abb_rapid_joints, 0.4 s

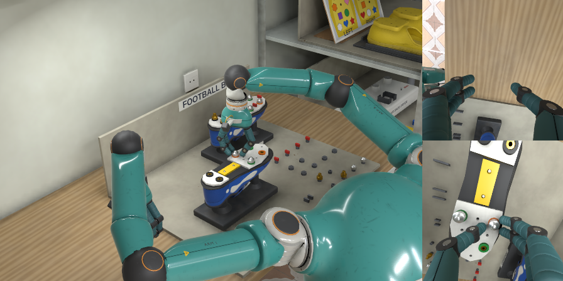R joints 140 31 -74 68 -74 100 -144, 529 64 171, 4 2 -100, 82 57 4, 21, tips 0 -19 145, 12 19 147, -12 19 147. L joints 141 122 -83 114 -68 112 49, 349 458 177, 0 -1 -100, 91 41 0, 62, tips 0 40 145, 12 -39 146, -12 -39 147. Torso joints 332. Base. Camera -741 850 1076, 76 -42 -50, -51 -86 -5
T_ROB_R: MoveAbsJ [140.0,30.9,-74.2,68.5,-74.0,99.9,-144.1], vmax, fine, tool0;
T_ROB_R: g_MoveTo 21.5;
T_ROB_R: Set_thumb [0.0,-19.5,145.4];
T_ROB_R: Set_index [11.5,19.3,146.7];
T_ROB_R: Set_middle [-11.5,18.8,146.9];
T_ROB_L: MoveAbsJ [141.5,122.5,-82.8,113.6,-67.7,112.2,49.1], vmax, fine, tool0;
T_ROB_L: g_MoveTo 62.3;
T_ROB_L: Set_thumb [0.0,40.4,145.1];
T_ROB_L: Set_index [11.5,-39.1,146.4];
T_ROB_L: Set_middle [-11.5,-38.9,146.6];
Set_torso [332.0];
Set_base [0.0,0.0,0.0];

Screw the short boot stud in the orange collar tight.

T_ROB_R: MoveAbsJ [139.0,30.8,-72.6,68.3,-74.8,100.6,-159.5], vmax, fine, tool0;
T_ROB_R: g_MoveTo 21.2;
T_ROB_R: Set_thumb [0.0,-19.2,145.3];
T_ROB_R: Set_index [11.5,18.3,146.6];
T_ROB_R: Set_middle [-11.5,18.7,146.9];
T_ROB_L: g_MoveTo 62.8;
T_ROB_L: Set_thumb [0.0,40.6,145.1];
T_ROB_L: Set_index [11.5,-39.4,146.4];
T_ROB_L: Set_middle [-11.5,-39.3,146.6];
Set_base [0.0,0.1,0.0];
